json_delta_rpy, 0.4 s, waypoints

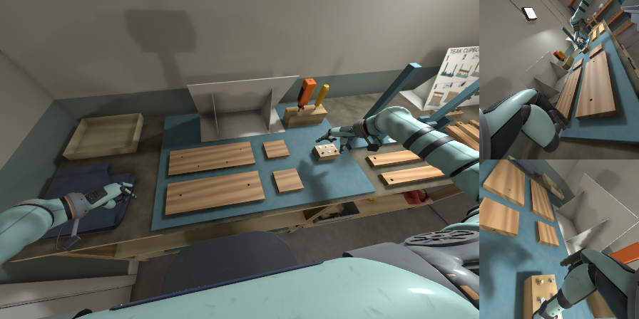R 440 -450 93, 0 0 -100, 71 70 0, 60, tips 13 -11 103, 13 88 104, 5 36 62. L 338 276 114, 21 -25 -95, -60 73 -33, 0, tips 18 -37 68, 15 -39 104, 5 -37 62. Base. Head -10 52. Camera 100 -14 598, 55 -11 -83, -17 -98 1

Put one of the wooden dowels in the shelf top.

{"right": {"position": {"x": 0.1, "y": 0.0, "z": 0.0}, "grip": 0.58, "thumb": {"thumb_x": 0.0, "thumb_y": 9.3, "thumb_z": -0.9}, "index": {"index_x": 0.0, "index_y": -12.6, "index_z": -6.8}, "middle": {"middle_x": 0.1, "middle_y": -0.1, "middle_z": 0.6}}, "left": {"position": {"x": 0.0, "y": 0.2, "z": -0.1}, "rotation": {"roll": 0.1, "pitch": 0.0, "yaw": -0.1}, "thumb": {"thumb_x": 0.5, "thumb_y": -0.6, "thumb_z": 0.2}, "index": {"index_x": -0.2, "index_y": -1.1, "index_z": 0.9}, "middle": {"middle_x": 0.0, "middle_y": 0.1, "middle_z": 0.2}}, "base": {"forward": -0.1, "left": -0.4, "turn_left": 0.0}, "head": {"pan": 0.2, "tilt": -0.1}}
